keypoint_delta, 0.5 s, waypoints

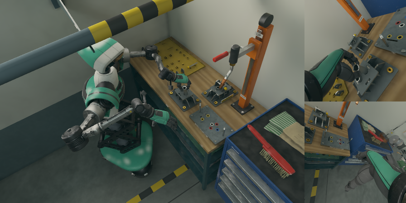R -76 939 631, 0 100 0, 100 0 -1, 96, tips 15 -12 123, 21 106 124, 4 106 125, -13 107 122, -28 104 102. L 67 1075 1009, 11 98 16, -99 12 -10, 19, tips 15 -28 124, 25 -62 125, 6 -63 125, -10 -43 56, -22 -42 51. Base. Camera 1217, -11 76 64, 99 15 0

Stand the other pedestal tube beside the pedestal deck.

R500500500 L501501501508499495479504492t502480494i498510497m500508497r500500500l500500500 B500500499
